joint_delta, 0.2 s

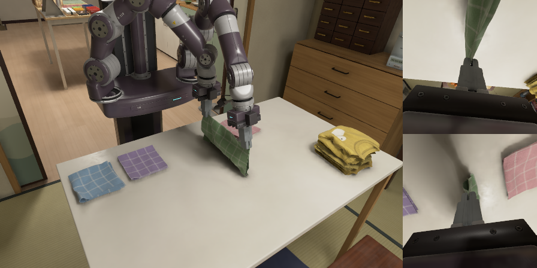R joints -48 15 26 95 3 43 46, 315 109 909, -1 5 -100, 0 100 5, 2. L joints -12 36 1 96 -11 33 20, 549 110 909, 26 5 -96, -1 100 5, 2. Torso joints 626. Base. Camera 1063 -414 1420, -69 47 -56, 54 84 4

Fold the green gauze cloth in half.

R515486513521510477477498 L480509504493472501541498 B500500500
